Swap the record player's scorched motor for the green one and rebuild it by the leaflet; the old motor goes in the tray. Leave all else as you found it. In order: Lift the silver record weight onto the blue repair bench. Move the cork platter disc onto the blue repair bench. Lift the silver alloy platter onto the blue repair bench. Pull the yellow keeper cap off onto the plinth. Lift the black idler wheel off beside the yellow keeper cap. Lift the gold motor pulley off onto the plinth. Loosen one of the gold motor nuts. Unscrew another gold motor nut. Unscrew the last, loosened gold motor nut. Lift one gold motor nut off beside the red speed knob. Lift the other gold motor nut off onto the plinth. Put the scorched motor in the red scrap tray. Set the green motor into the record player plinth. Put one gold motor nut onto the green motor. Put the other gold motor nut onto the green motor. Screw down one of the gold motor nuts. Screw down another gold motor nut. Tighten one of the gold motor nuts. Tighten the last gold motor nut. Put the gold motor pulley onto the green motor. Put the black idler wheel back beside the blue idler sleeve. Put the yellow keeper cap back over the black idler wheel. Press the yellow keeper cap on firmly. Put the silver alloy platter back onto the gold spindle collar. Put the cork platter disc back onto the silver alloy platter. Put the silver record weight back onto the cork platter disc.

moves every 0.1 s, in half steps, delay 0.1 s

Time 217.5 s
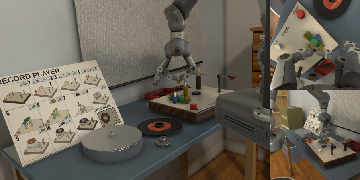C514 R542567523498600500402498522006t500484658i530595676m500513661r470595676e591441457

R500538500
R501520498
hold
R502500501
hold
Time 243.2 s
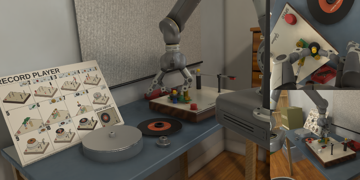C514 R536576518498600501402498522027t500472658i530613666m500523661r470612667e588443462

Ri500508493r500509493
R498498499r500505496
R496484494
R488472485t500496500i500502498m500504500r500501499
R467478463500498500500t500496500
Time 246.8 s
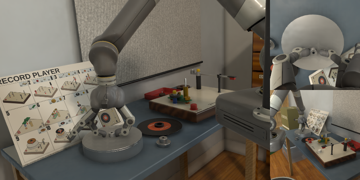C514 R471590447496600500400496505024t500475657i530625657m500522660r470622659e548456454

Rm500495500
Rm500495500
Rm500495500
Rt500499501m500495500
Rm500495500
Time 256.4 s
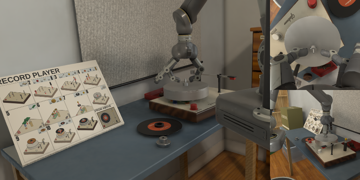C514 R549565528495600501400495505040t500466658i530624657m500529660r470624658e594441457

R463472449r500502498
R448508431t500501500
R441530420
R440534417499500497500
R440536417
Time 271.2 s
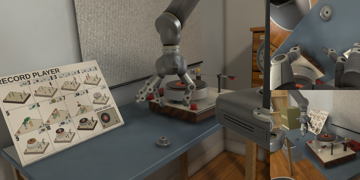C514 R525575469496600501400496505059t500451676i530623659m500533678r470624657e589436435

R465532413499500504500t500512500
R470528428t500512500
R477522445t500501499m500497499
R482520455t500504499i500499500m500491498r500498502
R484520460t500502500i500502498m500499500r500500501
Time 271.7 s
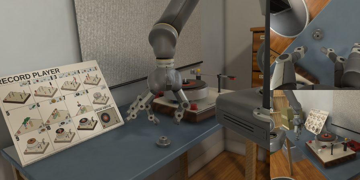C514 R517582451495600501400495505041t500462676i530622659m500527677r470624657e583437438

R487522466t500507499i500501499m500494499r500498502
R488524473t500502500i500505496m500505501r500501500
R493516485t500502500i500504497m500500499
Rt500502501m500505501
hold
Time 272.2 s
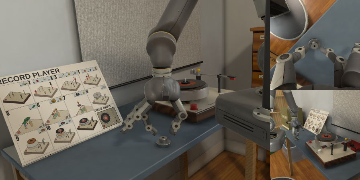C514 R514587445495600500400495505036t500467676i530623658m500526677r470624657e578439441

Ri500502498
hold
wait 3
R500510500
R500522500
R499528497
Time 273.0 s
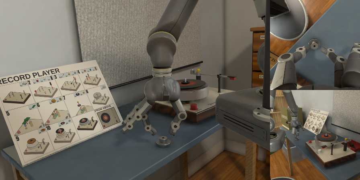C514 R514588445495600500400495505037t500468676i530623659m500529678r470624657e576440443

R501524498t500505500i500502498m500496500
R501514498t500506500m500495500
R500506500t500506500m500495500
Rt500506500i500502498m500495500
Rt500506500m500495500
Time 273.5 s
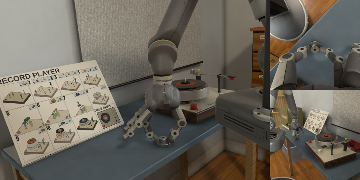C514 R514593444495600500400495505027t500474676i530622659m500524679r470624657e573441445

Rt500501500m500499500
Rt500508497i500501499m500488496r500498502
Rt500515494i500498502m500478491r500493506
Rt500520492i500494505m500470487
Ri500492506r500492506
Ri500492506m500469486r500492506
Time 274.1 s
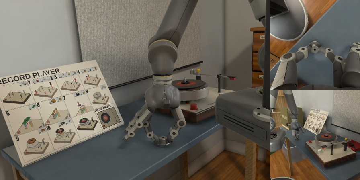C514 R514593445495600500400495505025t500476676i530615665m500524679r470617663e573441444

Rt500519493i500494504r500492506
Ri500498501r500492505
Rr500492505
Ri500502498r500492505
Rr500492505
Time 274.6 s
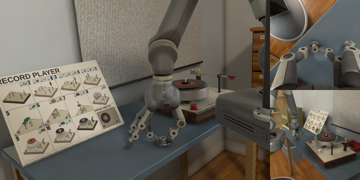C514 R514593445495600500400495505025t500476676i530603673m500524679r470605671e573441444

hold
R499498502
R504482508
R509466518
R520454545
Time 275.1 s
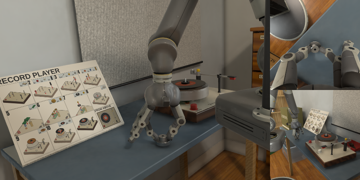C514 R515589446495600500400495505025t500477675i530602674m500524679r470599675e577440443

R531450575
R537450587
R540452591500500500500
R538452592
R539452592
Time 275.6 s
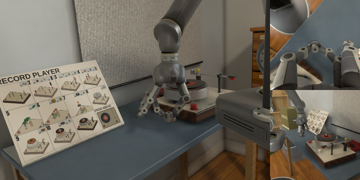C514 R525576469494600500400494505025t500477675i530602674m500525679r470599675e590436435

R539452592
R539452592
R538452592
R538450592
R539450592
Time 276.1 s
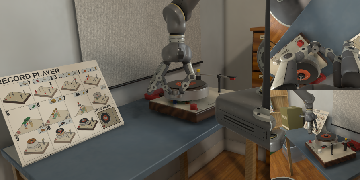C514 R536562495494600500400494505025t500477675i530602674m500525679r470599675e593436435

R539452592
R539454592
R538454590
R537454587
R535460580
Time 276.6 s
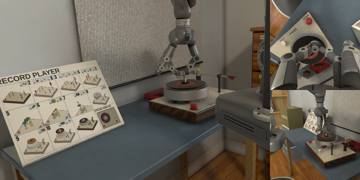C514 R547549520494600500400494505025t500477675i530602674m500525679r470599675e595437443

R525486560
R515516537
R507534517
R502536505e505504521
R501522498
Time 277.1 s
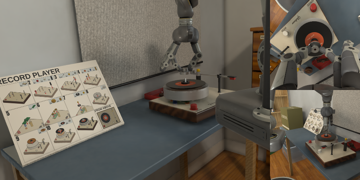C514 R551553529495600500400495505025t500477675i530602674m500525679r470599675e595439451

hold
hold
hold
hold
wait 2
R498506499
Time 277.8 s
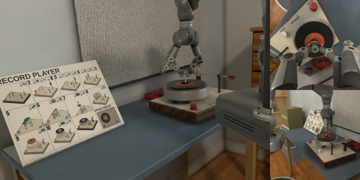C514 R551554529495600500400495505025t500477675i530602674m500525679r470599675e595439451

R497512497
R499516497
R501514498
R500508500
hold
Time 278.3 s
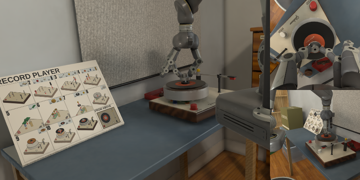C514 R551558529495600500400495505025t500477675i530602674m500525679r470599675e595439453

hold
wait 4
R500504500
R500510500
R500512500
R500510500t500514495i500505497m500476491
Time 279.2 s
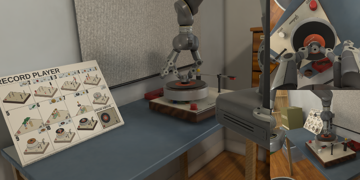C514 R551559529495600500400495505025t500477675i530602674m500525679r470599675e595440454

R500506500t500505498i500502499m500492497
R500504500t500499500i500501500m500501500
Rt500498500m500502500
Rt500497500i500499500m500504500
Rt500495500i500498501m500505500
R501500498t500493500i500511493r500512492
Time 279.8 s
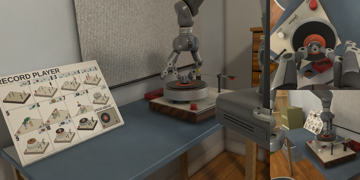C514 R551560529495600500400495505030t500474675i530602674m500527679r470599675e595440454

R501498498t500492500i500516490m500502499r500519488
Ri500512492r500519487
Rt500498500i500507494r500513490
Rt500501501i500505496
Ri500505495r500505496
Ri500506495r500505496
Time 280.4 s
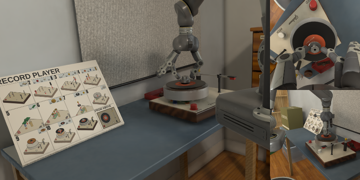C514 R551560529495600500400495505039t500467676i530616665m500530678r470619662e595440454

R500496500t500496500i500505496m500505500r500505496
R500482500t500487500m500513500
R500464500t500482500i500505496m500517500r500502498
R501444496i500505495
R506428489
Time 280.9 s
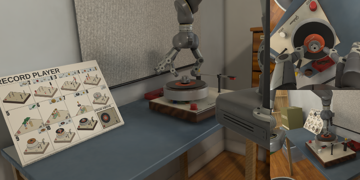C514 R551554529495600500400494505065t500456676i530621660m500543678r470624657e595438450

R513422475i500504496
R518424460i500503497
R525434447i500503497
R528444444
R523460453i500503497
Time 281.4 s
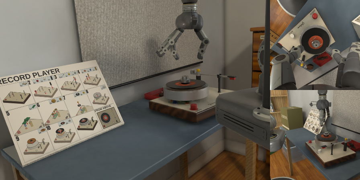C514 R555534519494600501400494505074t500450676i530619662m500548678r470625657e597435429

R516476467i500503497
R507490486i500503497
Ri500503497
hold
Ri500505496
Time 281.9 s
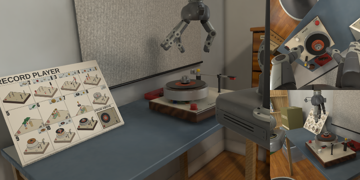C514 R558530513494600501400494505074t500450676i530616664m500548678r470625657e597435424

R501500498
Ri500506495
Ri500505496
Ri500505496
hold
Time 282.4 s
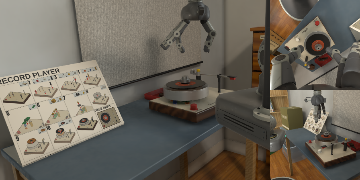C514 R558530513495600500400495505074t500450676i530623659m500548678r470625657e597435424

hold
Ri500502498
hold
hold
hold
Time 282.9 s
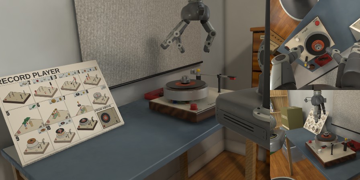C514 R558530513495600500400495505074t500450676i530623659m500548678r470625657e597435424

hold
hold
hold
hold
hold
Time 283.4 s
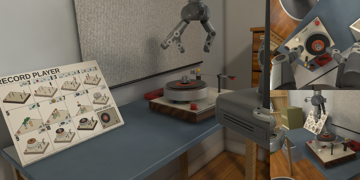C514 R558530513495600500400495505074t500450676i530623659m500548678r470625657e597435424

done
